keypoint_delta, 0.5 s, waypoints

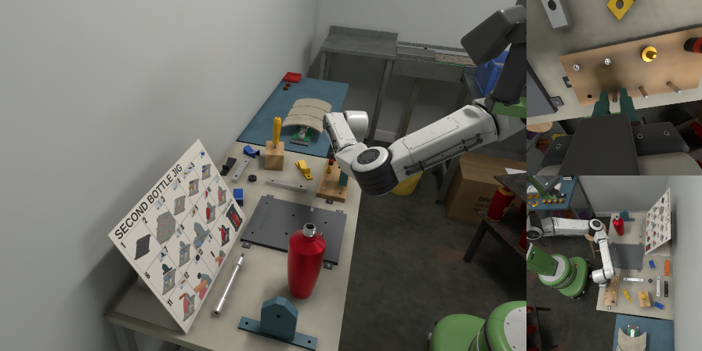R 316 754 1081, 0 100 0, 29 0 96, 22. Base. Camera 797, 2 57 82, 100 -4 0

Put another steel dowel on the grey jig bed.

R500500500506501521493501479 B500500500
